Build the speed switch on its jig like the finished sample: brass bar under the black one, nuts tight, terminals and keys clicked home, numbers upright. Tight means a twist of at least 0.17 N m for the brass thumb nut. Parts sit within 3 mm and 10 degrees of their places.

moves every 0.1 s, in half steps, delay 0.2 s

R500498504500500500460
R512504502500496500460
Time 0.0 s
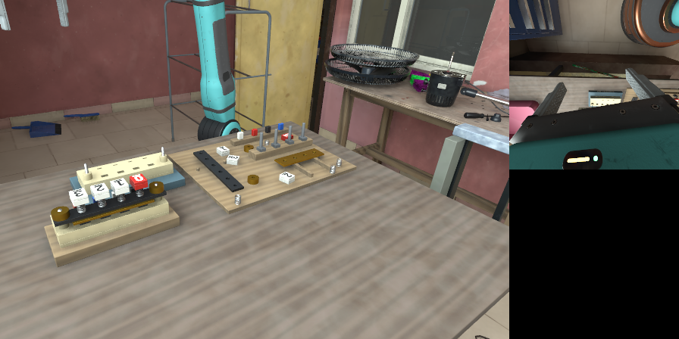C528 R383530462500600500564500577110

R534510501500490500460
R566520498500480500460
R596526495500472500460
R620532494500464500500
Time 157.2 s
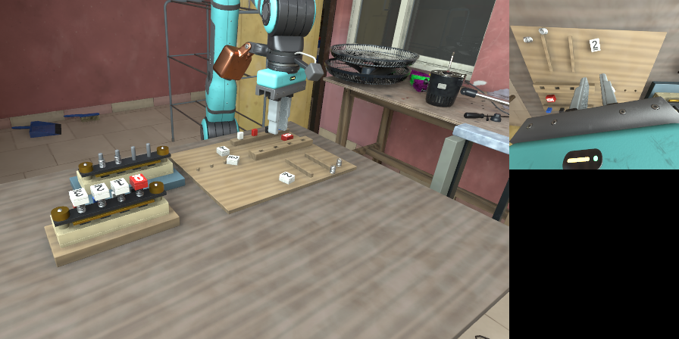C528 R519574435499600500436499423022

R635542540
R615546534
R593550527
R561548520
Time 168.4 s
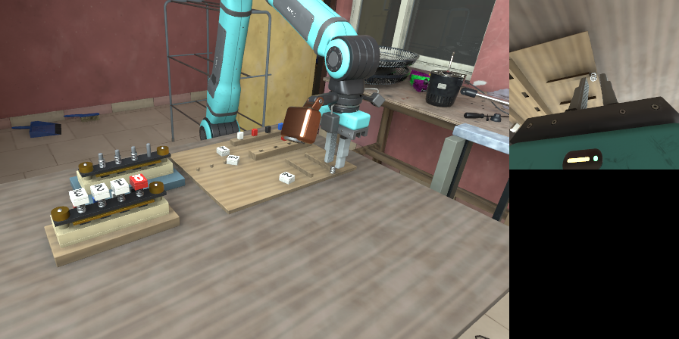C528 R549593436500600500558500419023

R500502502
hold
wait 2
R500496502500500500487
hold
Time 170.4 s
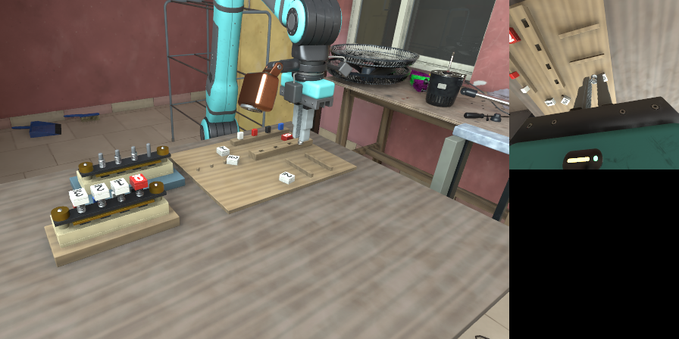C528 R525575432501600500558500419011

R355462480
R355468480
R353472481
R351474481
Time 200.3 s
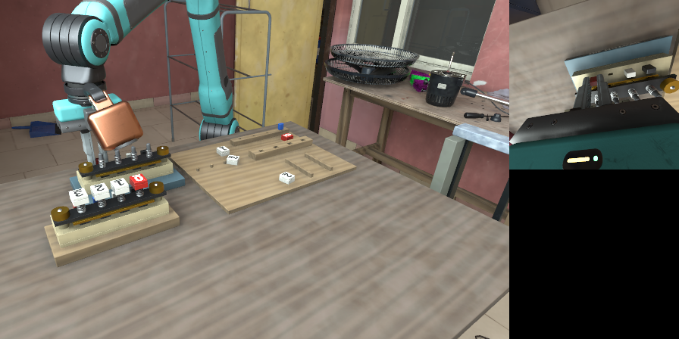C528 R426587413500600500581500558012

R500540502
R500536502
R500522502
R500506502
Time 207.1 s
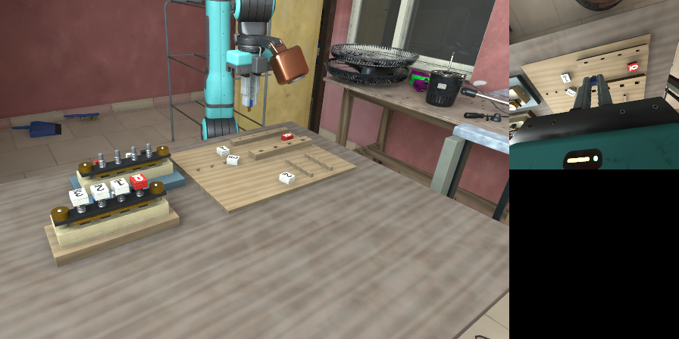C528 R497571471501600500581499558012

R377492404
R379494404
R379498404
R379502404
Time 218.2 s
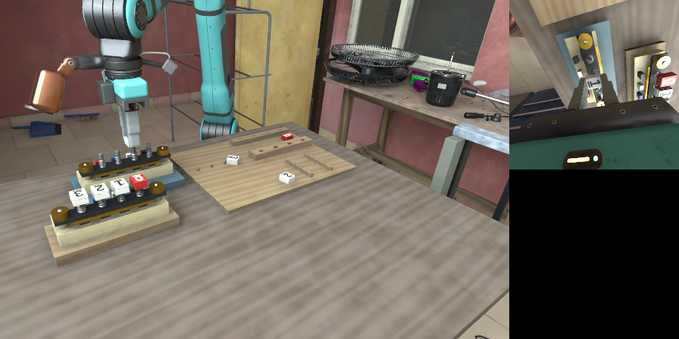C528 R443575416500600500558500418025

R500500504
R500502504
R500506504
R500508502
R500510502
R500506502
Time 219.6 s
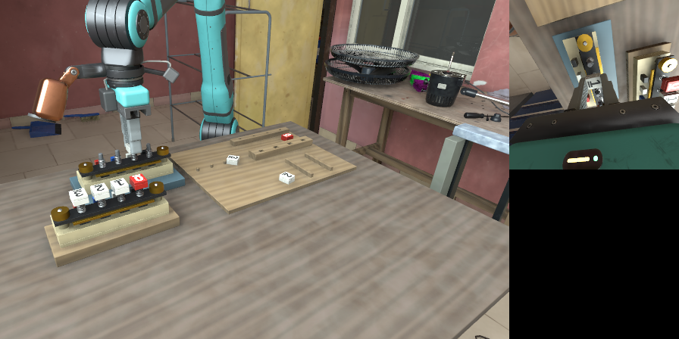C528 R443579416500600499558499418025

R500504502
hold
hold
R500498502
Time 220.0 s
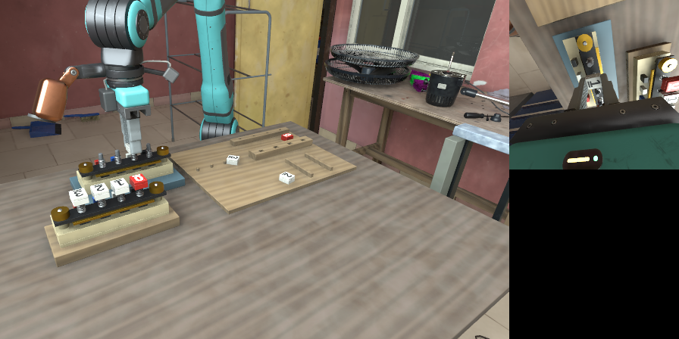C528 R443579416500600500558500418025

R500494502
R500492502
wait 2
R500492502498500500513
hold
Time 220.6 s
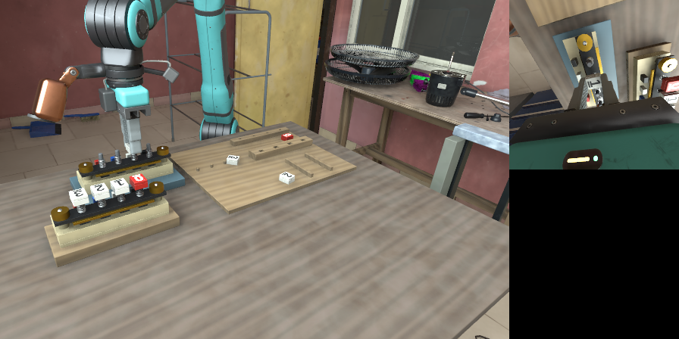C528 R443579416500600500558500418025

hold
hold
R502488504
R506468504500498500500
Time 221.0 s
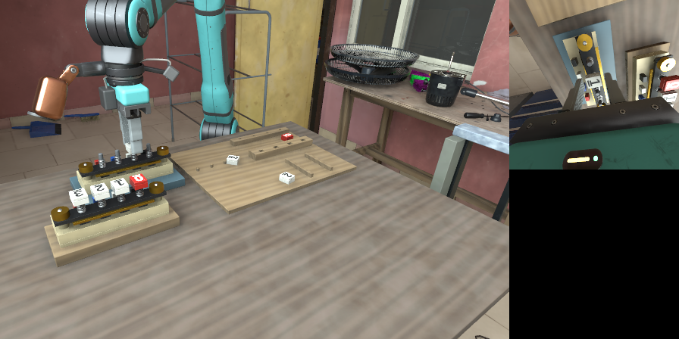C528 R443578416500600500558500418038

R530452507
R564450508500494500500
R604462513500492500500
R630478514500490500500
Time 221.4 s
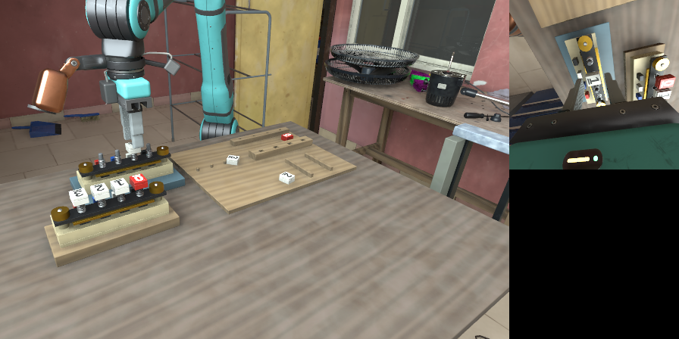C528 R444574416500600500558500419038

R643494518500490500500
R647506519500490500500
R647514519500490498500
R647522517500490498500
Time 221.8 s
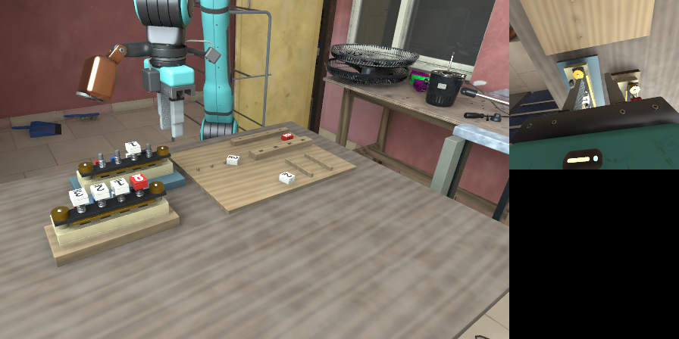C528 R465569418499600500563500422038

R645528516500490498500
R645536516500490498500
R637542516500490498500
R627548516500492498500
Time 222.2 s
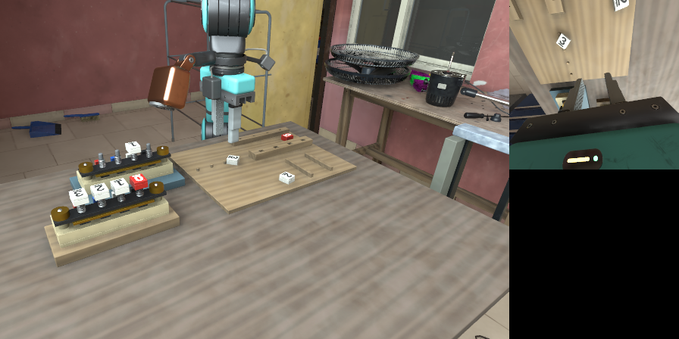C528 R492573421499600500567500426038

R604552513500494498500
R582554511500496498500
R552552506500496498500
R528546505
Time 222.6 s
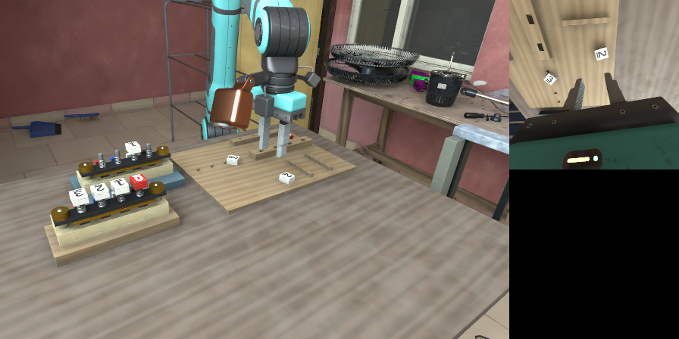C528 R515582424500600500571500430038

R508532504
hold
R500502502
hold
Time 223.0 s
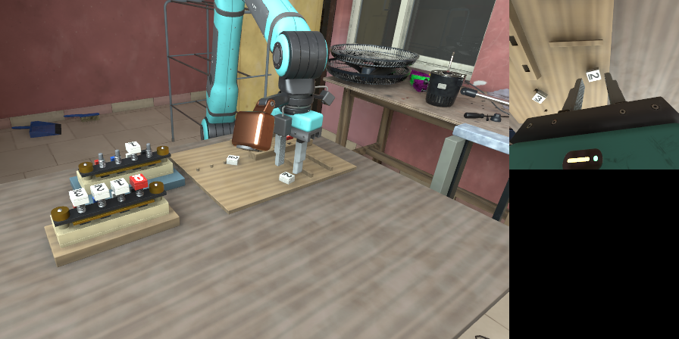C528 R522591424500600500573500431038

hold
hold
R498510502500498500500
R498522502
R498530502500496500500
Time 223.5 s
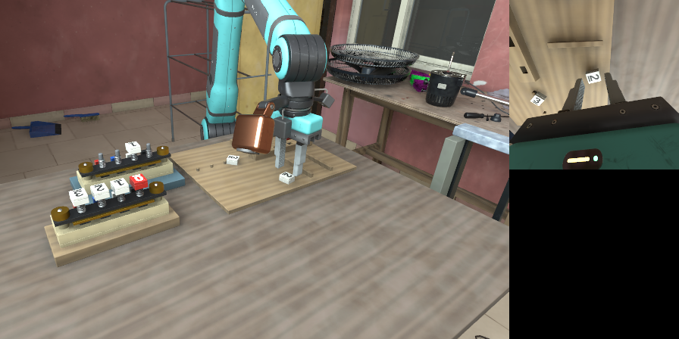C528 R522591424500600500573500431038

R500526502
R500514502
hold
hold
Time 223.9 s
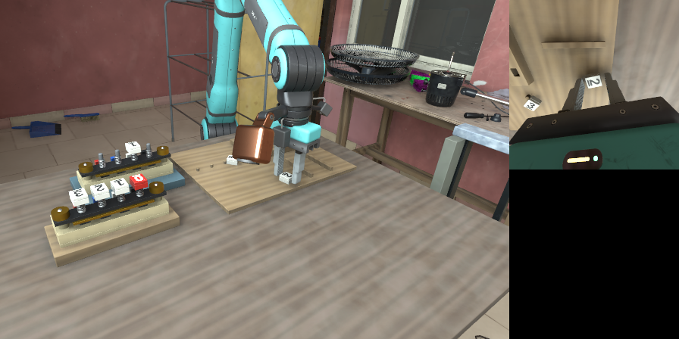C528 R522596424500600500574500433038

hold
R500498502500500500462
hold
hold
hold
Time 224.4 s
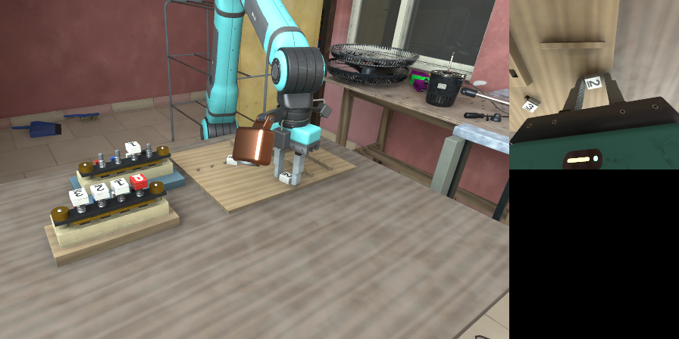C528 R522597424500600500574500433026

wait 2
R488476502
R472454499
R440430494498504500500
R410424489498506500500
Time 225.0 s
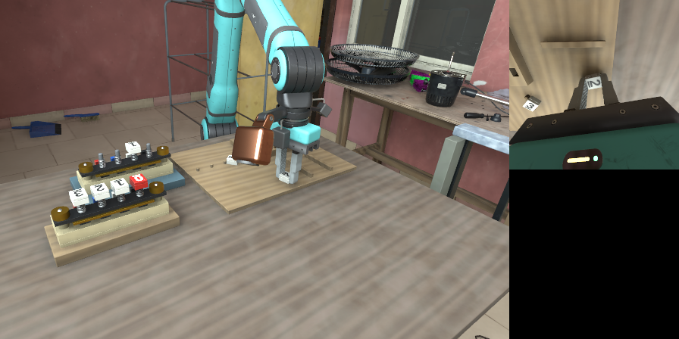C528 R521595424500600500574500433025

R382422486500510502500
R363426482500510502500
R355434480500510502500
R351438481500510500500
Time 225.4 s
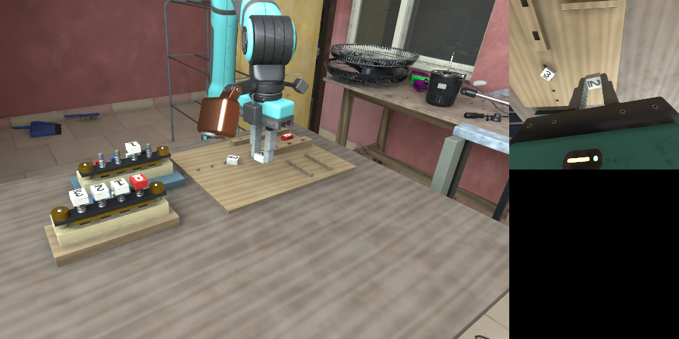C528 R504582422501600500571499430025

R349444481500510502500
R347450481500512502500
R345458481500512502500
R345464481500512502500
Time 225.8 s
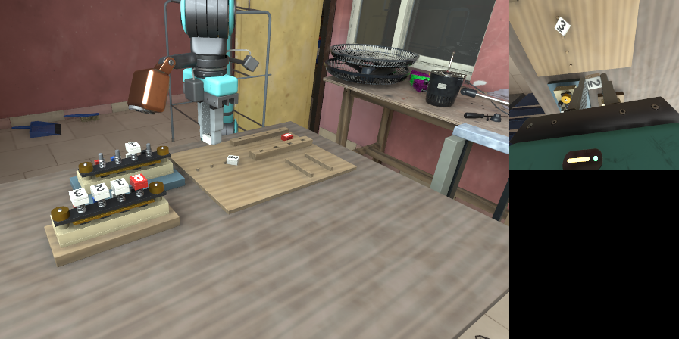C528 R478572418501600500566500425025

R347476481500510502500
R357490480500510502500
R385514486500508502500
R420536490
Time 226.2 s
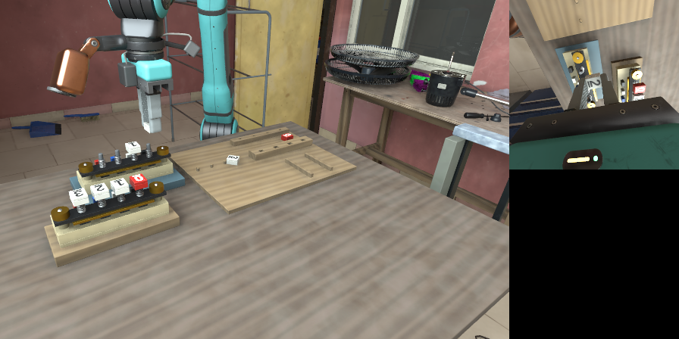C528 R450566414500600500561500421025

R458548495
R482544501498502500500
R496526502
hold
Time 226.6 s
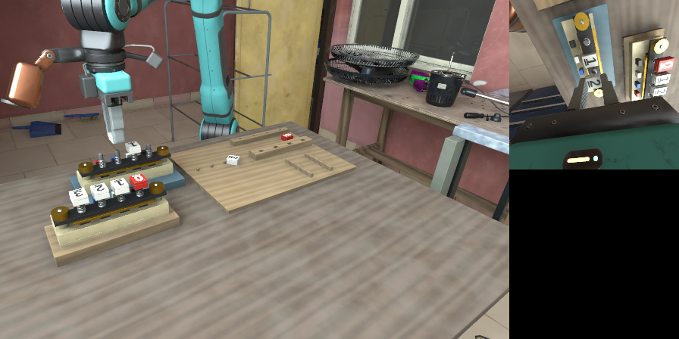C528 R437573412500600500559500419025

R500500502500500500500
hold
hold
hold
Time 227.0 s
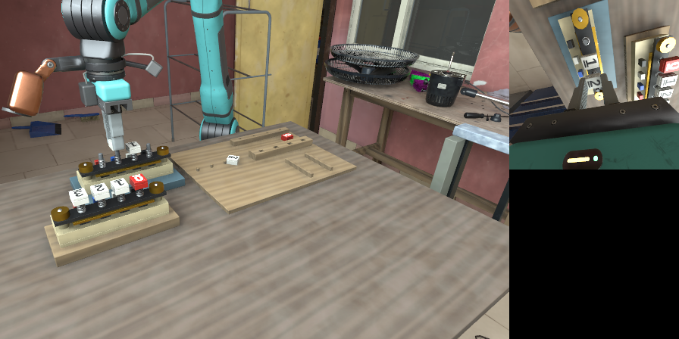C528 R436575412500600500558500418025

R502498502
R502502502
R500506502
R500508502
R500510502
hold
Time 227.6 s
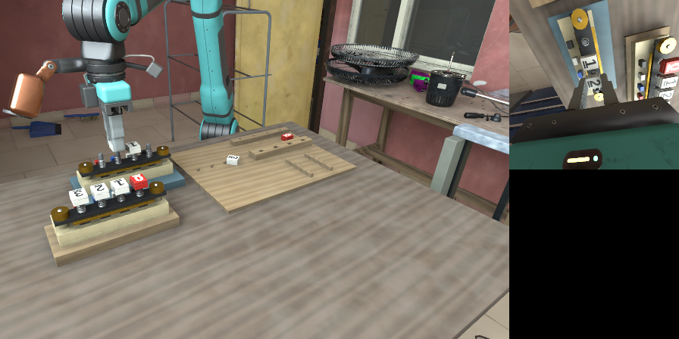C528 R437576412500600500558500418025

R500504502
hold
hold
R500514502
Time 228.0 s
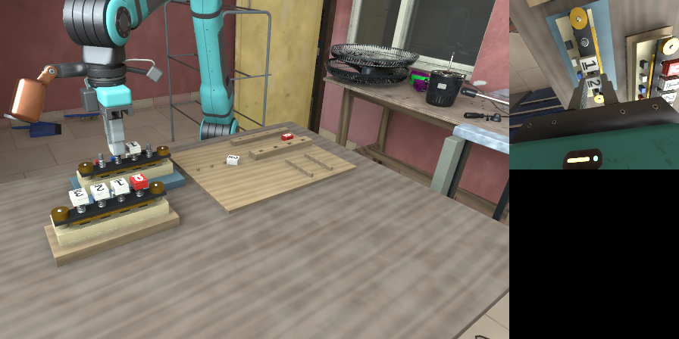C528 R437578411500600500558500418025

R500528502
R500528502
R500520502
R500512502
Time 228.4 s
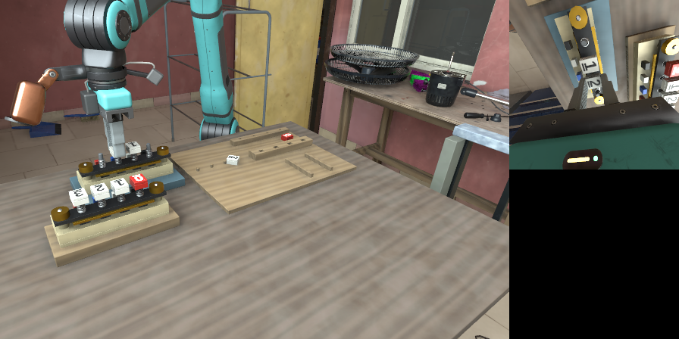C528 R436579412500600500558500418025

R500504502
R500498502
R500492502
hold
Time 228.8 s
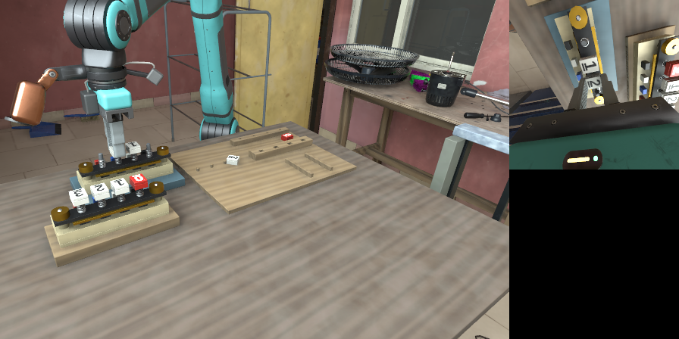C528 R436579412500600500558500418025

hold
hold
R500492502498500500513
hold
hold
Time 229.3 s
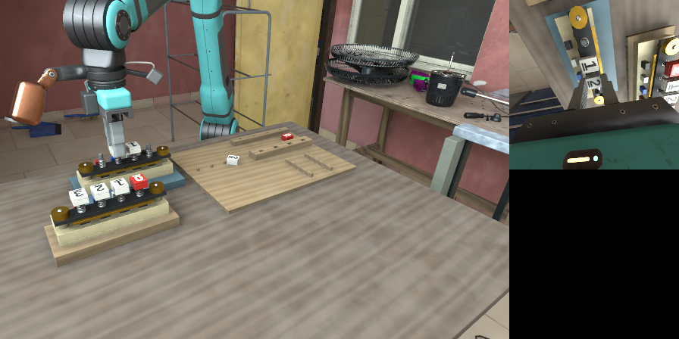C528 R436579412500600500558500418025

hold
R504488506500496500500
R512470514500492500500
R535454531500480500500
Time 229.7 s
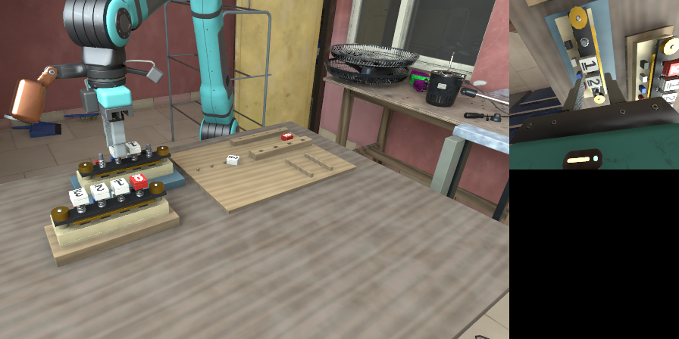C528 R437578411500600500558500419038

R564450552500466500500
R590460573500450500500
R609472587500440500500
R617484592500434500500
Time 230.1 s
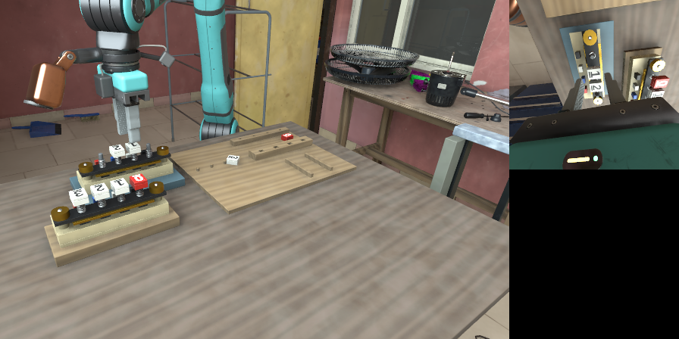C528 R444571417500600500569500428038

R621494594500432498500
R621502596500432498500
R621506596500434498500
R621510598500434500500
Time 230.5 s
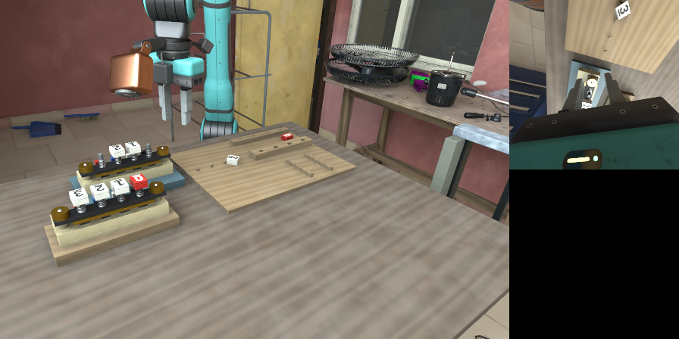C528 R465569433499600500592500461038

R621514596502434500500
R621520596502432498500
R621524594502432498500
R621528594500434498500
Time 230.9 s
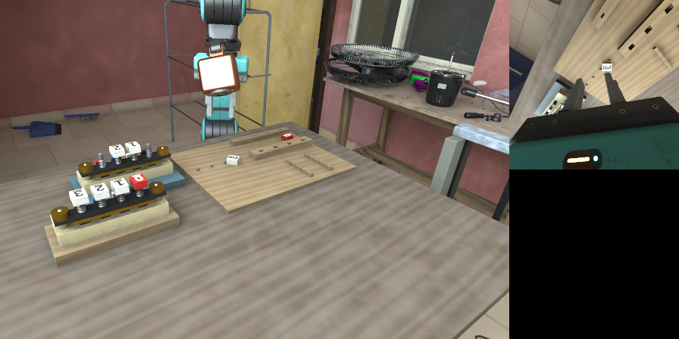C528 R486571450499600500600501502038

R619532594500434498500
R615538592500438498500
R607542585502440498500
R592546573502450498500
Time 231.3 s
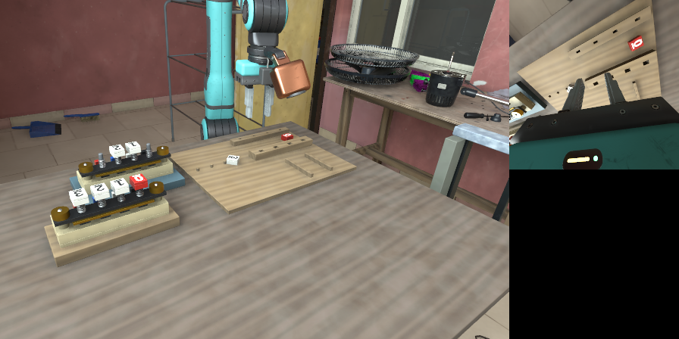C528 R508577467499600500591501543038

R574550558502460498500
R549550540500472498500
R527546523
R510532510500494498500
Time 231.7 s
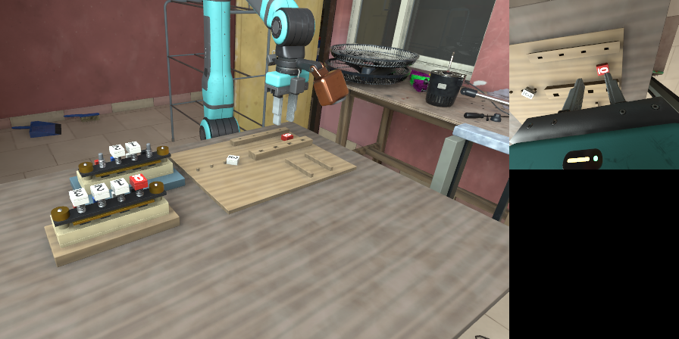C528 R523585479499600500574501568038

hold
hold
hold
R502512502500506500500
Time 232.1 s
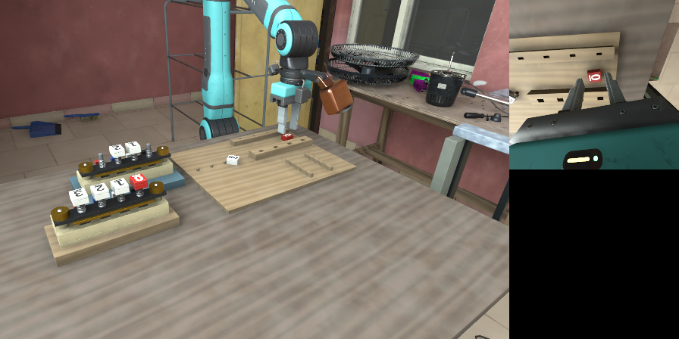C528 R526591481500600500570500571038

R504524502500510500500
R504532502500512500500
R502526502500510500500
R500516502
hold
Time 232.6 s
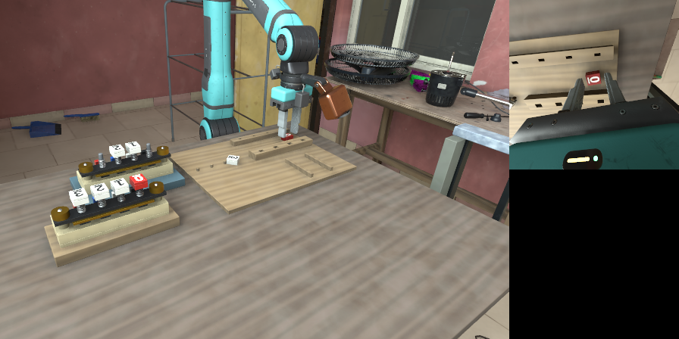C528 R526595481500600500574500568038

hold
hold
R500496502500500500462
hold
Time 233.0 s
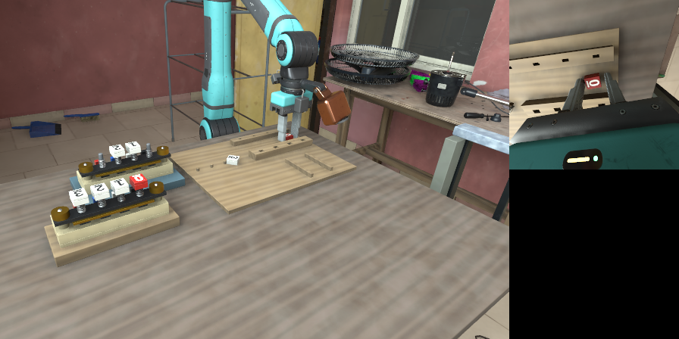C528 R527597481500600500575500566038

hold
hold
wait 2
R490478494500506498500
R476458485500514498500
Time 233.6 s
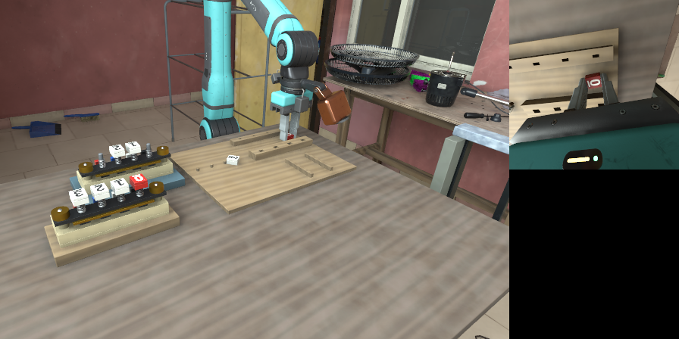C528 R527597481500600500575500566025

R451436463500530500500
R426432446500544502500
R406430427500558502500
R391434417498566502500
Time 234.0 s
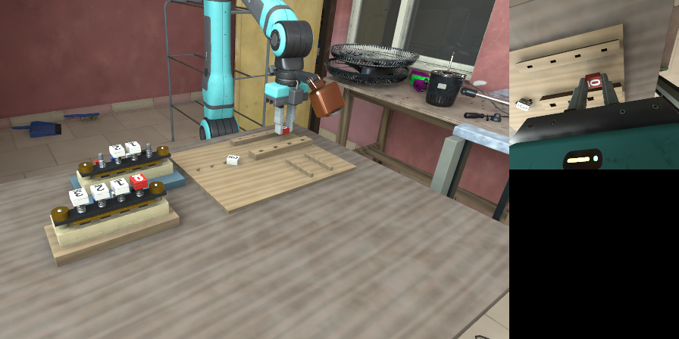C528 R521589477500600500582499557025

R385438411498570502500
R381444412498572502500
R379450410500572502500
R377454410500574502500
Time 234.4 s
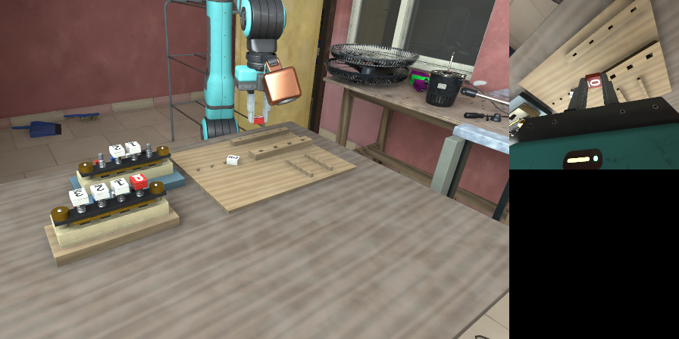C528 R503578462501600500598499520025

R377458406500574502500
R377462406500574502500
R377468406500574502500
R377474408500576502500
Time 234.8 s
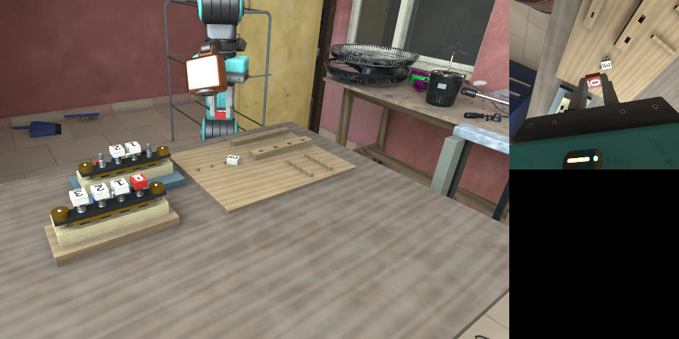C528 R481570445501600500597499474025

R381484410498574502500
R387496415500568502500
R410520433500554502500
R437538454500538502500
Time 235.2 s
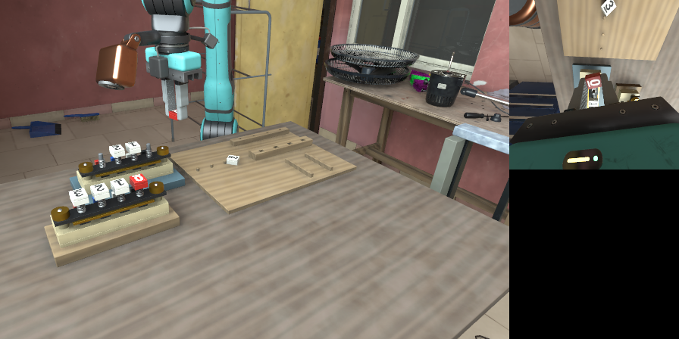C528 R460566429501600500575499434025

R467548477498520502500
R488542492498508502500
R498526500
hold
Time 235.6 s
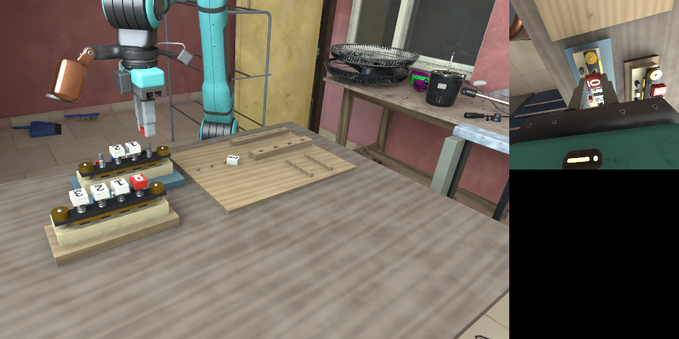C528 R449573420500600500558500419025

R500500502
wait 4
R500498502
R500500502
R500504502
R500508504
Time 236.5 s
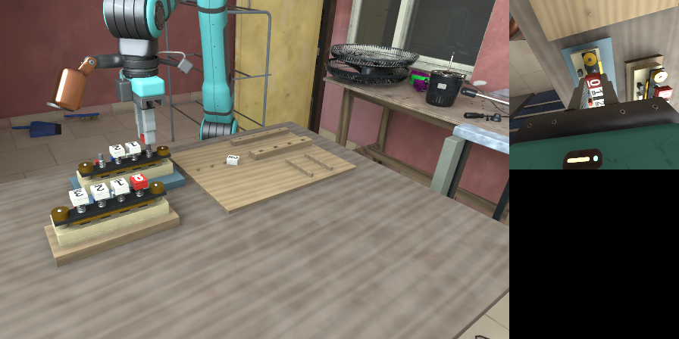C528 R449575420500600500558500419025

R500510504
R500508504
R500504502
hold
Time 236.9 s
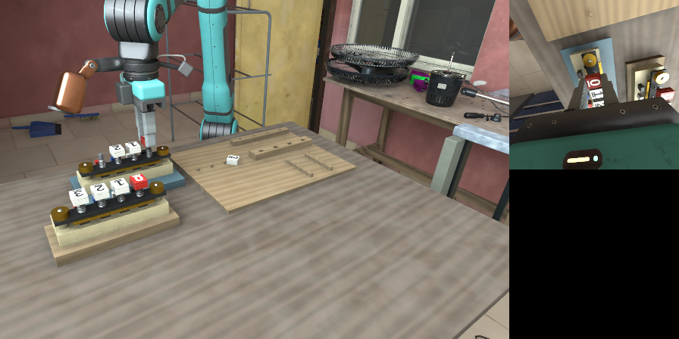C528 R449577420500600500558500419025

hold
R500512502
R500526502
R500526502
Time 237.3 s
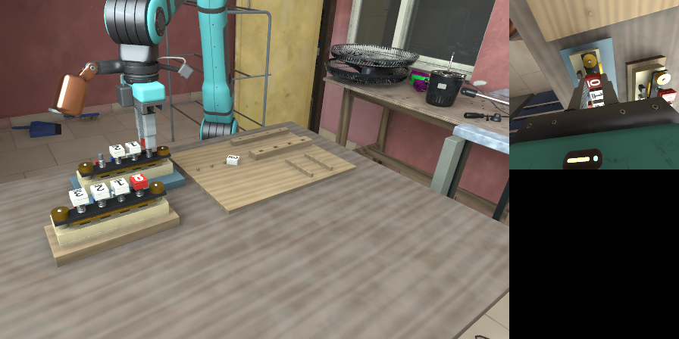C528 R449578420500600500558500419025

hold
R500512502
R500502502
R500496502
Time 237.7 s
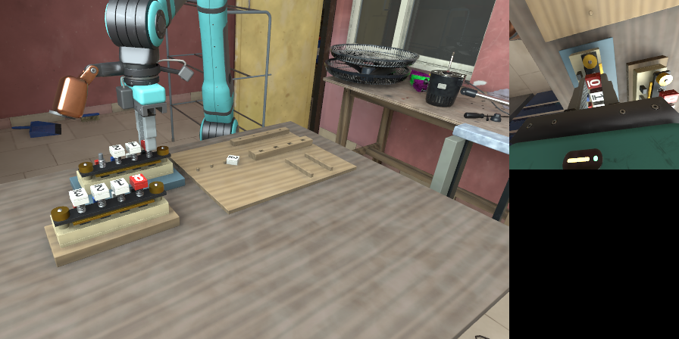C528 R449579420500600500558500419025

R500492502
R500490502
hold
hold
R500496504500500500500
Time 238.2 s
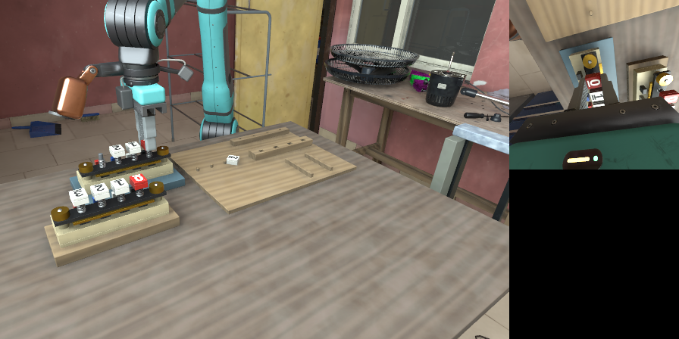C528 R449579420500600500558500419025

hold
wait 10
R500496502500500500513
hold
R500498502
